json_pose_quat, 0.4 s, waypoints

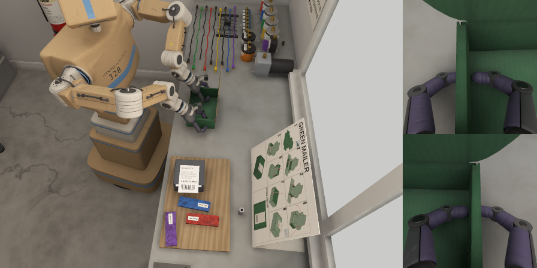R 553 -90 13, 70 13 -70, 19 -98 0, 10, tips 0 -10 127, 0 16 131. L 514 87 5, 63 13 -76, 20 -98 0, 12, tips 0 12 127, 0 -17 132. Base. Camera 738 -817 1101, -15 52 -84, 95 30 2
{"right": {"position": [0.553, -0.090, 0.013], "rotation": [0.036, -0.917, -0.087, -0.387], "gripper": 0.010, "thumb": [0.000, -0.010, 0.127], "index": [0.000, 0.016, 0.131]}, "left": {"position": [0.514, 0.087, 0.005], "rotation": [0.036, -0.934, -0.096, -0.342], "gripper": 0.012, "thumb": [0.000, 0.012, 0.127], "index": [0.000, -0.017, 0.132]}, "base": [0.000, 0.000, 0.000]}

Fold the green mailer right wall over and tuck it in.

{"right": {"position": [0.543, -0.092, 0.041], "rotation": [0.038, -0.916, -0.088, -0.389], "gripper": 0.039, "thumb": [0.000, -0.028, 0.131], "index": [0.000, 0.029, 0.130]}, "left": {"position": [0.503, 0.083, 0.034], "rotation": [0.033, -0.933, -0.095, -0.345], "gripper": 0.039, "thumb": [0.000, 0.028, 0.130], "index": [0.000, -0.029, 0.130]}}
